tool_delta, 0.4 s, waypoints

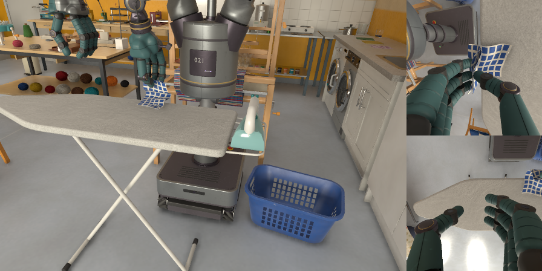R -555 239 1244, 1 100 0, 97 -1 -24, 60, tips 0 -45 232, 37 42 235, 0 43 235, -37 43 235. L -227 367 1240, 8 97 24, -28 25 -93, 0, tips 0 12 229, 37 -13 235, 0 -16 232, -37 -13 235. Camera 1340, 1 46 89, 100 -3 0

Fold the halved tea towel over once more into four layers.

R500500500500500500501t500500500i500500500m500500500r500500500 L499535514516501503500t500490495i500500500m500514494r500500500
